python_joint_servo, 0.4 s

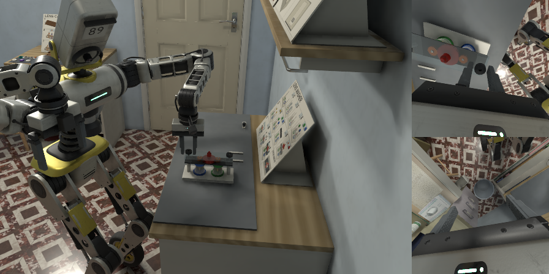R joints -3 115 36 124 -50 100 -133, 278 -292 1080, 0 0 -100, 0 100 0, 110. L joints 101 45 -103 121 -86 82 13, 366 151 877, 0 1 -100, -88 -47 0, 32. Torso joints 336. Base. Camera 922 -746 1539, -41 76 -50, 87 49 2
right.servo_j([-0.045, 2.014, 0.628, 2.166, -0.877, 1.739, -2.328])
right.gripper.move(0.110)
left.servo_j([1.756, 0.788, -1.798, 2.108, -1.508, 1.429, 0.221])
left.gripper.move(0.032)
torso.move(0.336)
base.move(0.000, 0.000, 0.000)

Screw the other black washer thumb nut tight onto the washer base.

right.servo_j([-0.045, 2.016, 0.629, 2.163, -0.874, 1.742, -2.330])
left.servo_j([1.780, 0.785, -1.820, 2.103, -1.490, 1.414, 1.036])
torso.move(0.335)
base.move(0.000, 0.000, -0.001)
